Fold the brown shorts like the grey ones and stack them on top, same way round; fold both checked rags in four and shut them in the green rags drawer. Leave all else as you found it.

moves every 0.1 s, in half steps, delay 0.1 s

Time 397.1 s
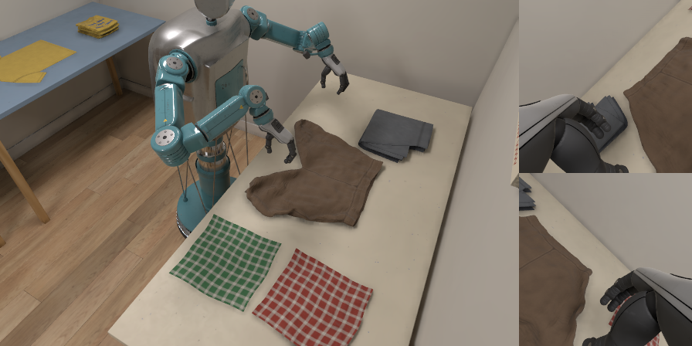C545 R521706475494600503586507449052t515513624i521580625m504580625e441679454 L581706575494600504415493552052t515487624i521419626m504420626e561694648

R537442477 L536442475501500503500e529432476
R531452481502500501500 L530452479e520446481
R522466486502500501500 L520466485e512466484
R510484493 L510482492500500500500e507484490
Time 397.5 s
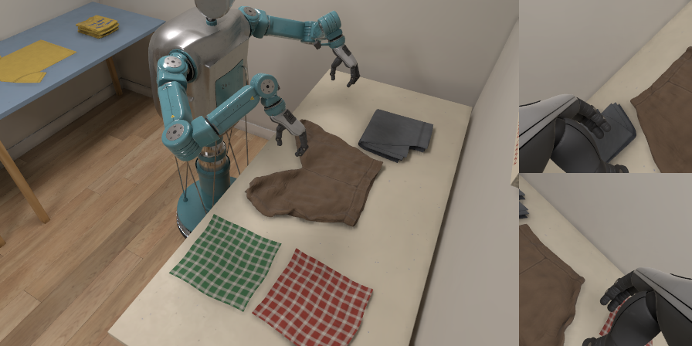C545 R528696471492600505585509449052t515513624i521580625m504580625e449675455 L587696570493600505415491552052t515487624i521419626m504420626e565682644

Le502494496
R500500500
hold
hold
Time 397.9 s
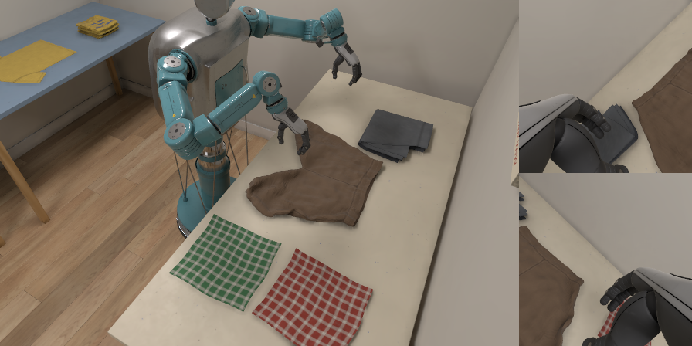C545 R528695471492600504585509449052t515513624i521580625m504580625e449675455 L588695570493600505415491552052t515487624i521419626m504420626e566681643

hold
hold
R501500498
hold
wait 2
